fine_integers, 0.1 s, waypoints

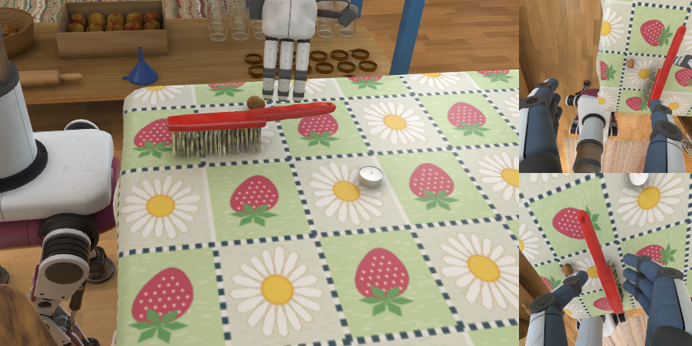R 577 -268 132, -1 0 -100, -22 -98 0, 51, tips 0 -35 145, 23 33 146, 0 33 146, -23 33 146. L 529 -56 249, 0 0 -100, 0 -100 0, 126, tips 0 76 145, 23 -74 147, 0 -74 147, -23 -74 147. Camera 395 -1027 581, 15 76 -63, 99 -16 4
57724,-26826,13174,-31210,3399,109,5091,0,-3512,14464,2303,3349,14637,0,3350,14637,-2303,3324,14633,52885,-5578,24895,31412,17,28,12610,0,7575,14486,2303,-7407,14654,0,-7407,14654,-2303,-7407,14654

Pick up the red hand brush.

59451,-25695,12297,-31421,41,107,5164,0,-3612,14476,2303,3367,14638,0,3367,14638,-2303,3367,14638,52839,-5582,24844,31414,13,17,12610,0,7575,14486,2303,-7407,14654,0,-7407,14654,-2303,-7407,14654
